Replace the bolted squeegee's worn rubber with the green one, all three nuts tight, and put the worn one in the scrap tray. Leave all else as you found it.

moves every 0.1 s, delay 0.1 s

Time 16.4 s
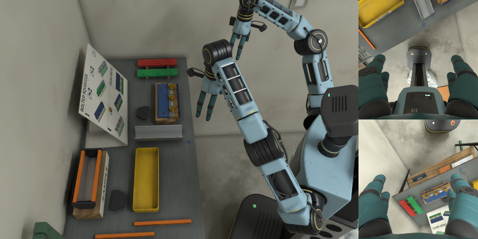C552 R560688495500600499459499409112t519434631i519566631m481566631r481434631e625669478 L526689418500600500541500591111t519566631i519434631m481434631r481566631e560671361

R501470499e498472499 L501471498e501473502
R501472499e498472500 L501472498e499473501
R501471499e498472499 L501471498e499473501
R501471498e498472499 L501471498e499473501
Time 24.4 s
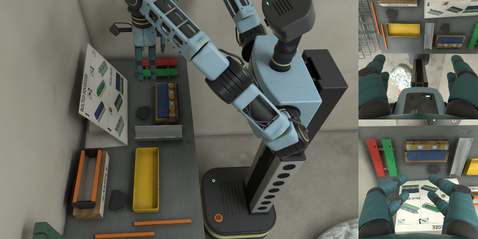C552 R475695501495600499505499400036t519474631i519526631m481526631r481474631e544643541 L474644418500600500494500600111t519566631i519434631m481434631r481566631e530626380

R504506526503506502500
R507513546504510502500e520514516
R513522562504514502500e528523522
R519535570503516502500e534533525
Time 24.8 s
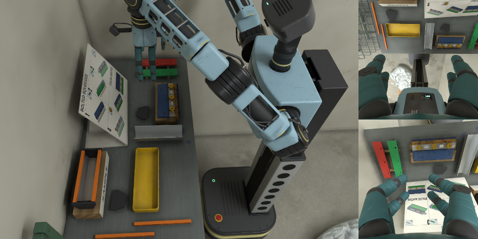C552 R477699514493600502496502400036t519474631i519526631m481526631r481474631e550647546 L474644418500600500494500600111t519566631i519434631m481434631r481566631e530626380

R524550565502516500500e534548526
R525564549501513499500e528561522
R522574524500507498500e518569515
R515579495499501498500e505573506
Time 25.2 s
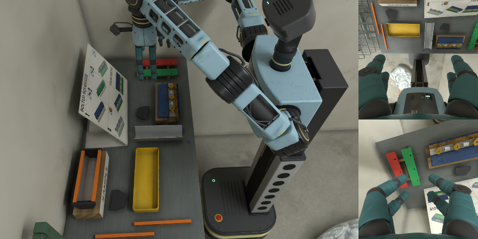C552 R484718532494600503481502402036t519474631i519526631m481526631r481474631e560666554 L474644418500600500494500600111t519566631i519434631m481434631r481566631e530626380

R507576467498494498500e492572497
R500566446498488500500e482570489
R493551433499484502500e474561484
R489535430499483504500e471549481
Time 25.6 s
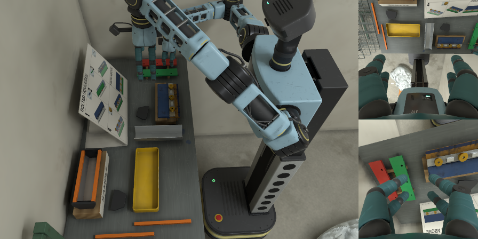C552 R485741519495600500491500400036t519474631i519526631m481526631r481474631e557689552 L474644418500600500494500600111t519566631i519434631m481434631r481566631e530626380

R489522438500485505500e472535481
R492512452500488505500e479523485
R496505471
hold
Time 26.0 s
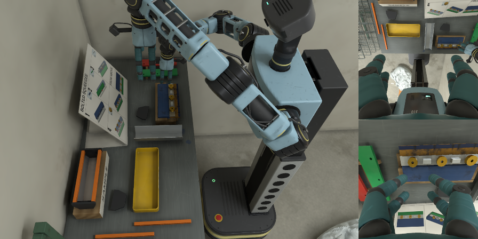C552 R481747502490600500505500400036t519474631i519526631m481526631r481474631e549698547 L474644417500600500494500600111t519566631i519434631m481434631r481566631e530626380

R501500495
hold
hold
hold
R502503503500508500500t500505500i500494500m500494500r500506500
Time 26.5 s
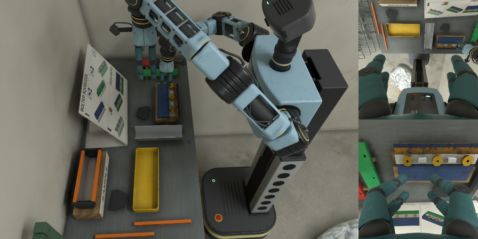C552 R481747501490599499506500400036t519474631i519526631m481526631r481474631e548698546 L474644418500600500494500600111t519566631i519434631m481434631r481566631e530626380

R503507507500518500500
R504512512500527500500t500505500
R505514514500532501500t500505500i500494500m500494500r500506500
R506516516501537501500t500505500i500495500m500495500r500505500
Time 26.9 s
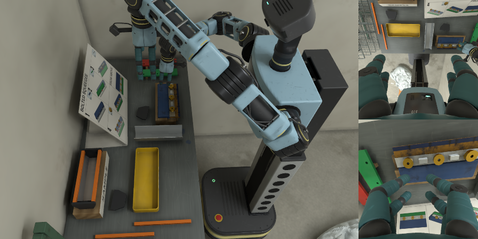C552 R481750504490599501486500401025t519479631i519521631m481521631r481479631e550698547 L474644418500600500494500600111t519566631i519434631m481434631r481566631e530626380

R507517517501539501500t500505500i500494500m500494500r500506500
R506515515501535500500t500505500i500494500m500494500r500506500
R505513511500528500500t500505500i500494500m500494500r500506500
R504511507500520500500t500505500i500494500m500494500r500506500
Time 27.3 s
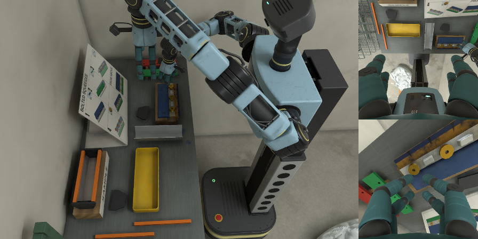C552 R483755509491599506447500415012t519486631i519514631m481514631r481486631e553699548 L474644418500600500494500600111t519566631i519434631m481434631r481566631e530626380

R504511504500514500500t500505500i500494500m500494500r500506500
R503510502t500505500i500494500m500494500r500506500
R502510501500504500500t500505500i500494500m500494500r500506500
R502512500i500498500m500498500r500502500
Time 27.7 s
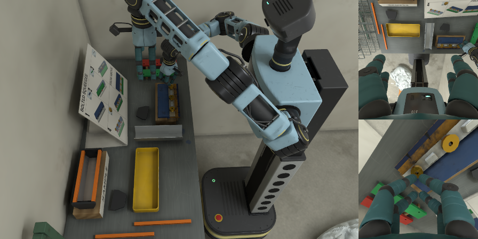C552 R484759511492599507435500424000t519492631i519507631m481507631r481493631e553700548 L474644418500600500494500600111t519566631i519434631m481434631r481566631e530626380

R501512499500496500500t500512495i500482491m500482491r500518491
R499509496500475500500t500526483i500463471m500462471r500538471
R498508493500451500500t500536469i500452447m500452446r500548446
R499508491501432500500t500537465i500452440m500452438r500548438
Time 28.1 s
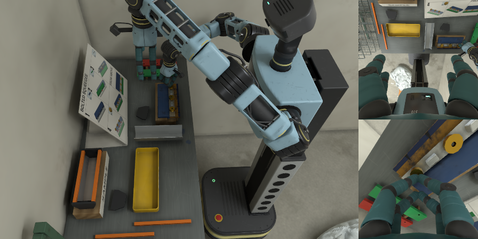C552 R483761510491599505445499417000t519495630i519504630m481505631r481495631e553700547 L475644417500600500494500600111t519566631i519434631m481434631r481566631e530626380

R501507490501423500500t500537466i500453442m500452439r500548439
R503507490501420500500t500536467
R505507491501419500500
R507507492500419500500
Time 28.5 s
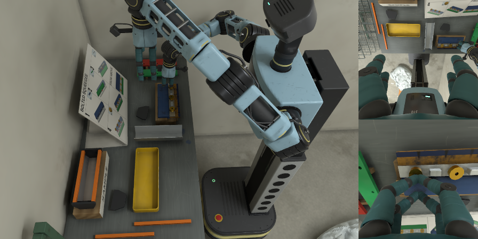C552 R483761506491600497525500403000t518496629i519504630m481504631r481496631e553697548 L475644417500600500494500600111t519566631i519434631m481434631r481566631e530626380

R508507494500419501500
R509507496500420501500
R510507498499420501500
R510507501499420500500t500536468
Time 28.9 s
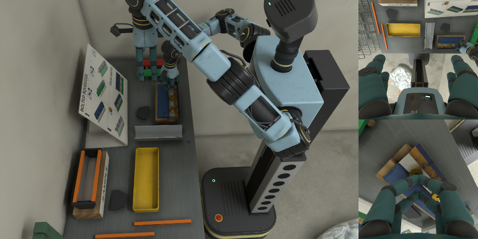C552 R486761503496600491591500459000t518496629i519504630m481504631r481496631e552696549 L475644417500600500494500600111t519566631i519434631m481434631r481566631e530626380

R510507503499419500500
R508507505499419500500
R508507507499419500500
R506507508498419499500
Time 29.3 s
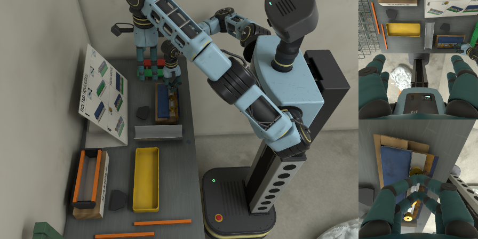C552 R491761504505600492589499546000t518496629i519505630m481504631r481496631e551695549 L475644417500600500494500600111t519566631i519434631m481434631r481566631e530626380

R505506509498419499500
R502506509498419498500
R501507509499419498500
R499506509499419498500
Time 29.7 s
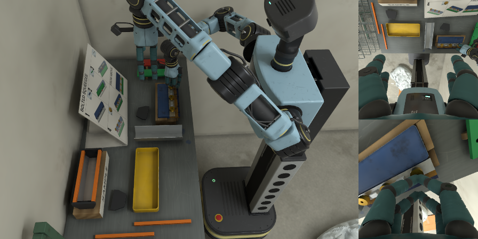C552 R492761508509600499520499598000t518496629i519504630m481504631r481496631e550694549 L475644418500600500494500600111t519566631i519434631m481434631r481566631e530626380

R497507509499419498500
R495506508500419498500
R493506506500419498500
R492506504500419498500
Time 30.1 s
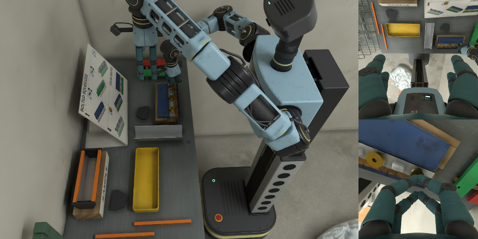C552 R491761512506600507436498576000t518496629i519504630m481504631r481496631e550693549 L475644418500600500494500600111t519566631i519434631m481434631r481566631e530626380

R491506502501419497500
R490506500501419498500
R491506498502423498500
R494506497501444498500
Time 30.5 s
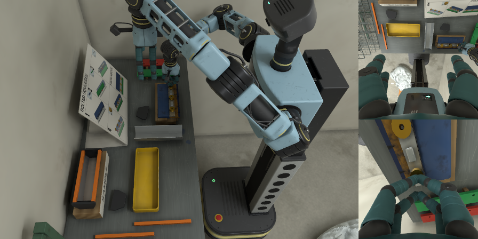C552 R487761513498600510400499497000t518496629i519504630m481504631r481496631e550691549 L474644418500600500494500600111t519566631i519434631m481434631r481566631e530626380

R498507498501468499500
hold
hold
hold
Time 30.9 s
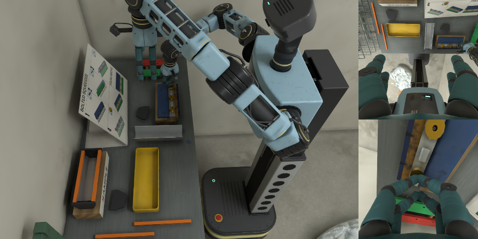C552 R485761512495600508408499460000t518496629i519504630m481504631r481496631e550691550 L475644417500600500494500600111t519566631i519434631m481434631r481566631e530626380

hold
R506501500502523499500t500533473i500454451m500454448r500546448
R509497500501546499500t500529478i500458460m500457458r500543458
R512496500501565500500t500525483i500462469m500462467r500538467
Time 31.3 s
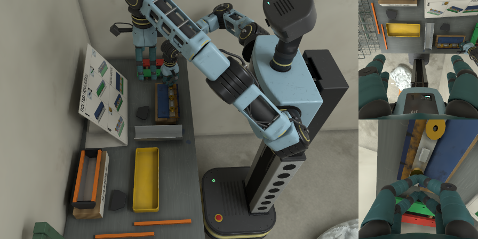C552 R486761512497600509405499470000t518496629i519504630m481504631r481496631e550691549 L474644417500600500494500600111t519566631i519434631m481434631r481566631e530626380

R512496498501571500500t500522487i500466475m500466473r500534473
R512497496501573500500t500520489i500468478m500468477r500532477
R511498494501574500500t500518490i500470480m500470479r500530479
R509499492501574500500t500518490i500471481m500471480r500529480
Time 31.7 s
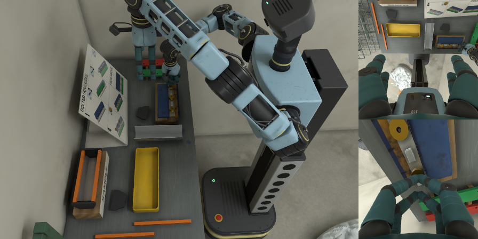C552 R490760512505599509412500547000t518495630i519505630m481505631r481495631e550692549 L474644418500600500494500600111t519566631i519434631m481434631r481566631e530626380

R508500491501574500500t500517490i500472482m500472481r500528481
R506499490500574501500t500517491i500473483m500473482r500527482
R504499489500574501500i500473484m500473483r500527483
R502499488500574501500t500516491i500474484m500474483r500526483
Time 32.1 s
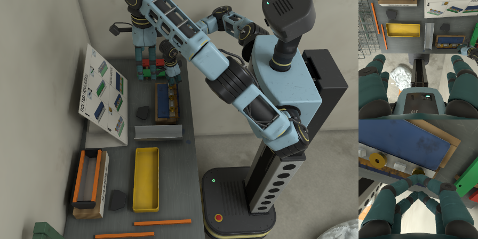C552 R492760509510599503476500597000t518495630i519505631m481505631r481495631e550693549 L474644418500600500494500600111t519566631i519434631m481434631r481566631e530626380

R499500488500573500500
R497500489500573500500t500516492m500474484r500526484
R495500490500573501500
R493499492500574501500
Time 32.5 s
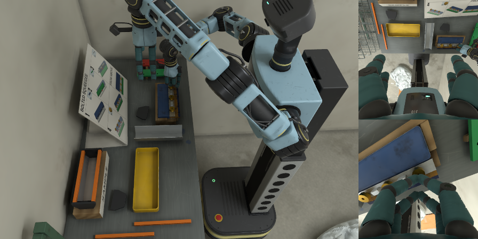C552 R491760506509599494556500583000t518495630i519505631m481505631r481495631e551694549 L474644418500600500494500600111t519566631i519434631m481434631r481566631e530626380

R492499493500574501500
R491499495500574500500i500475485
R491500497500574500500
R491500500500574501500m500475484
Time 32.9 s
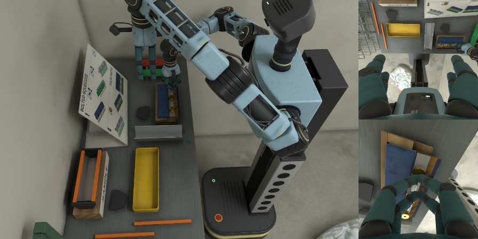C552 R488760504502599490599500514000t518495630i519505631m481505631r481495631e552695549 L474644418500600500494500600111t519566631i519434631m481434631r481566631e530626380

R491499502500574501500r500525484
R492499504500574501500
R493499506500574501500
R494499507500573501500
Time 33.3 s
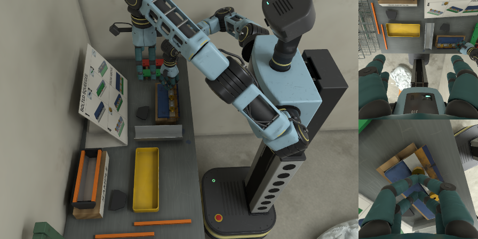C552 R485760505493599492577500436000t518495630i519505631m481505631r481495631e553695549 L474644418500600500494500600111t519566631i519434631m481434631r481566631e530626380

R496499509500573501500
R498499510500574501500
R501500510500574500500
R503499510500574501500e498504498
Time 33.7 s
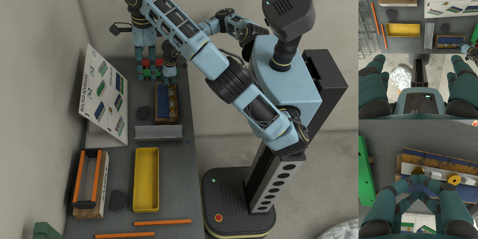C552 R483760508489599500504500400000t518495630i519505631m481505631r481495631e553697549 L474644418500600500494500600111t519566631i519434631m481434631r481566631e530626380

R504500508500570501500
R504504506500551501500
R503509502500524500500
R500509497500486500500
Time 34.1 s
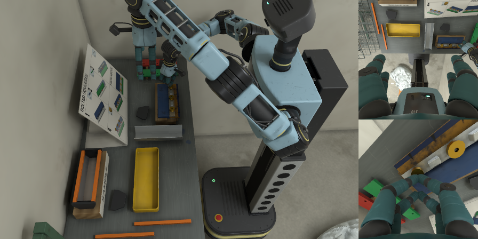C552 R484761511491599506438500422000t518495630i519505631m481505631r481495631e553698548 L474644418500600500494500600111t519566631i519434631m481434631r481566631e530626380

R498508493500453499500
R498508490500432499500
R500508489500423500500
R502507488501420500500
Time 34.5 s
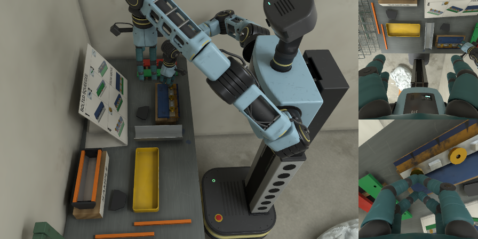C552 R483761509490600502480500402000t519495630i519504630m481505631r481495631e553697548 L475644417500600500494500600111t519566631i519434631m481434631r481566631e530626380

R504507489500419501500
R507507490500419501500
R508507492499419501500
R510507494500419500500
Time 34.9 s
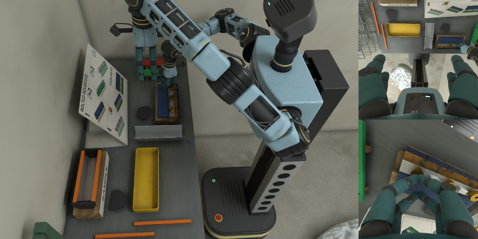C552 R484761505493600494564500423000t519495630i519504630m481505631r481495631e552695549 L475644417500600500494500600111t519566631i519434631m481434631r481566631e530627380

R511507496499419500500
R511507498499419500500
R511507500498419500500
R511507503498419500500
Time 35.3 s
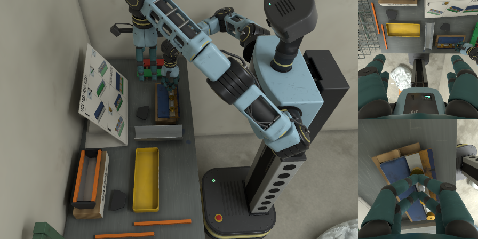C552 R488761504501600491600499502000t519495630i519505631m481505631r481495631e551695549 L475644417500600500494500600111t519566631i519434631m481434631r481566631e530627380

R510507505498419499500
R508507507498419499500
R506507508499419499500
R504507509499418499500
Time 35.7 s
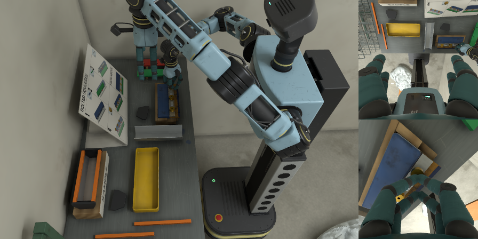C552 R492761506508600495561499579000t518495630i519505631m481505631r481495631e551694549 L475644417500600500494500600111t519566631i519434631m481434631r481566631e530627380

R502507510499418498500
R499507510499419497500
R497507509499419497500
R494507508499419497500
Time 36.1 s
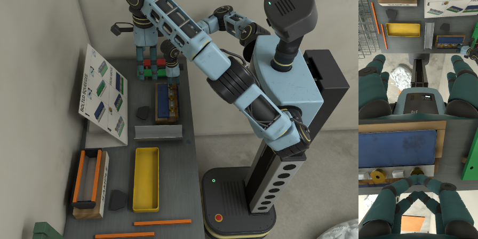C552 R492761510508600504476498597000t518495630i519505631m481505631r481495631e550693549 L475644418500600500494500600111t519566631i519434631m481434631r481566631e530627380

R493507506500418498500
R491507504500419498500
R490507502501419498500
R490507499501419498500
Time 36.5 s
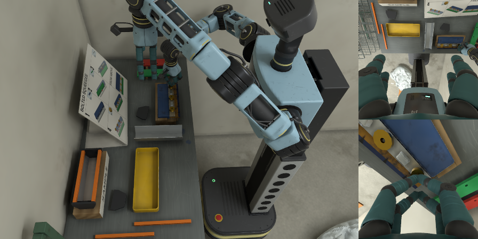C552 R489761513502600509409499541000t518495630i519505631m481505631r481495631e550692549 L475644418500600500494500600111t519566631i519434631m481434631r481566631e530627380

R490507498501423498500
R494508497501444498500
R497508497501468499500
hold
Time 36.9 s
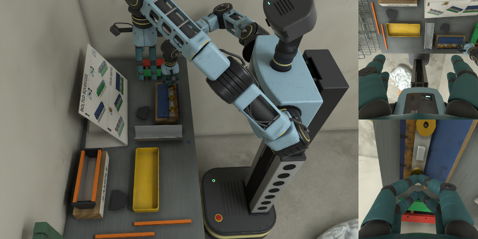C552 R486761513496600509406499466000t518495630i519505630m481505631r481495631e550691550 L475644417500600500494500600111t519566631i519434631m481434631r481566631e530626380

hold
hold
hold
R506502499501524500500
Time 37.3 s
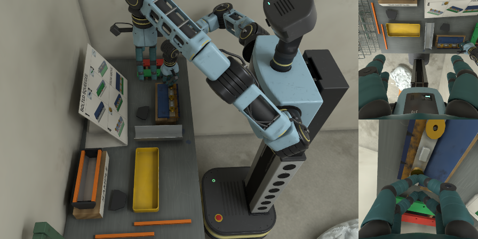C552 R485761512495600509408499461000t518495630i519505630m481505631r481495631e550691550 L475644417500600500494500600111t519566631i519434631m481434631r481566631e530626380

R510498500501549500500
R512497499501569500500
R513497498501576500500
R512497495501578500500
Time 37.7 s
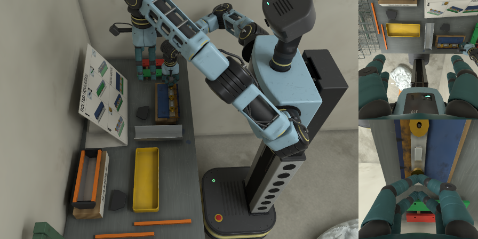C552 R488760513501600510401500512000t518495630i519505631m481505631r481495631e550691549 L474645418500600500494500600111t519566631i519434631m481434631r481566631e530626380

R512498493501579500500
R510499490500580500500
R507500490500580501500
R505500488500580501500
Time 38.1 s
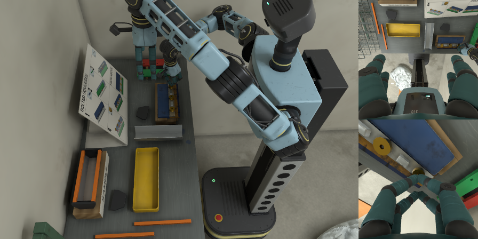C552 R491760510509599505447500585000t518495630i519505631m481505631r481495631e550693549 L474644418500600500494500600111t519566631i519434631m481434631r481566631e530626380

R502500488500579501500
R500499488500579500500
R498499488500579500500
R495499489500579500500
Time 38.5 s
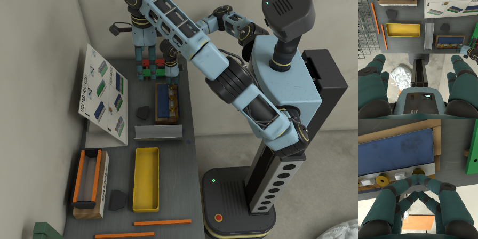C552 R492760507509599497533500594000t518495630i519505631m481505631r481495631e551693549 L474644418500600500494500600111t519566631i519434631m481434631r481566631e530626380

R493500491500579500500
R491500493500579501500
R490500495500580501500
R490499498500580501500
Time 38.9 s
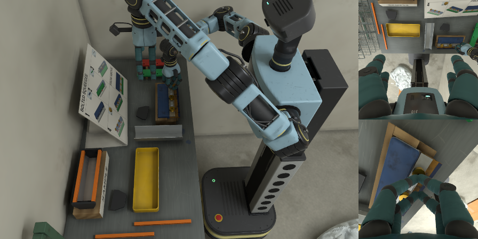C552 R489760504503599490594500533000t518495630i519505631m481505631r481495631e552694549 L474644418500600500494500600111t519566631i519434631m481434631r481566631e530626380

R490499500500580501500
R491499503500579501500
R491499505500579501500
R493499507500579501500e500501500
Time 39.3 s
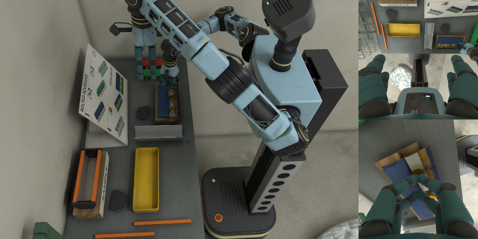C552 R485760504494599492584500446000t518495630i519505631m481505631r481495631e553694549 L474644418500600500494500600111t519566631i519434631m481434631r481566631e530626380

R495499509500579501500
R497499510500579501500
R500499511500579501500
R502500510499580501500
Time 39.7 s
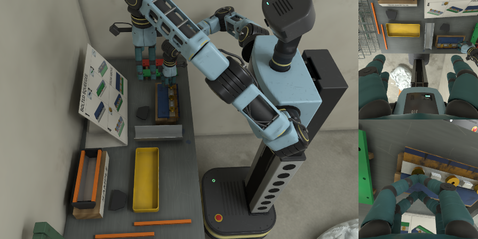C552 R483760508490599499511500401000t518495630i519505631m481505631r481495631e553695549 L474644418500600500494500600111t519566631i519434631m481434631r481566631e530626380

R504500509500576501500
R504505506500555501500
R503509503500526500500
R501509498500486500500
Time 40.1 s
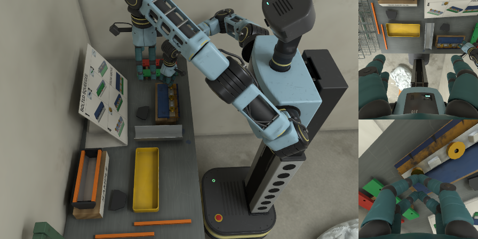C552 R484760511491599506439500421000t518495630i519505631m481505631r481495631e553697548 L474644418500600500494500600111t519566631i519434631m481434631r481566631e530626380

R499508494500454499500
R499508490501432499500
R500508489501423499500
R502508488500420500500
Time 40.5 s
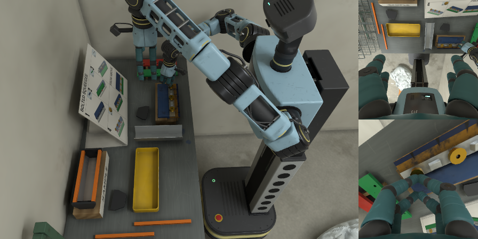C552 R483761509490599502481500402000t518495630i519504630m481505631r481495631e552696549 L475644417500600500494500600111t519566631i519434631m481434631r481566631e530627380

R505508489500419500500
R507508490500419501500
R509508492500419501500
R510508494499419500500
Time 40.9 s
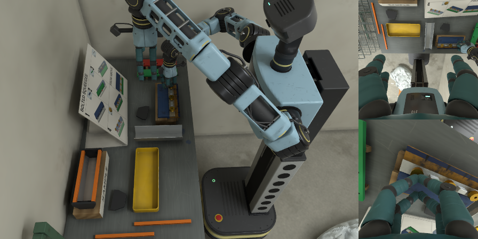C552 R484761505493600494565500424000t519495630i519504630m481505631r481495631e552695549 L475644417500600500494500600111t519566631i519434631m481434631r481566631e530627380

R511508496499419500500
R511507498499419500500
R511507501498419500500
R511507503498419499500
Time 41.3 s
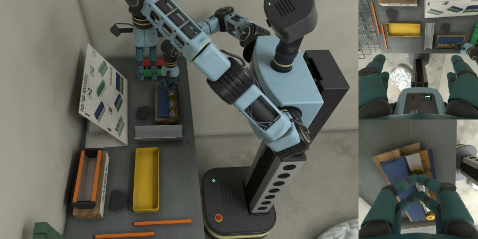C552 R488761504500600491600500503000t519495630i519505631m481505631r481495631e551694549 L475644417500600500494500600111t519566631i519434631m481434631r481566631e530627381

R510507505498419499500
R508507507498419499500
R506507508498419499500
R504507509499418498500
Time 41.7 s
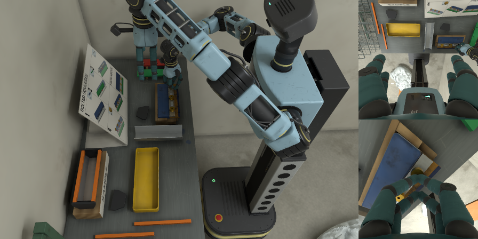C552 R492761506508600495560499580000t518495630i519505631m481505631r481495631e551694549 L475644417500600500494500600111t519566631i519434631m481434631r481566631e530627381

R502507510499418498500
R499507510499418498500
R497507509499419498500
R495507508500419498500
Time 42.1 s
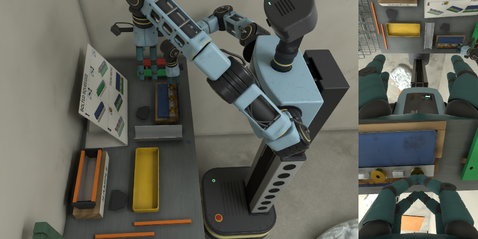C552 R492760510508600504475499597000t518495630i519505631m481505631r481495631e550693549 L475644418500600500494500600111t519566631i519434631m481434631r481566631e530627381

R493507506500419497500
R491507504501419497500
R490507502501419497500
R490508500501419498500
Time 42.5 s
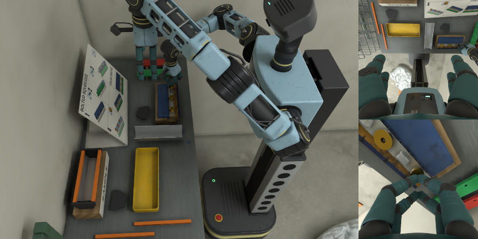C552 R489760513503600510409499540000t518495630i519505631m481505631r481495631e550691549 L475644418500600500494500600111t519566631i519434631m481434631r481566631e530627380

R490508498501423498500
R494508497501443499500
hold
R500508498501487499500
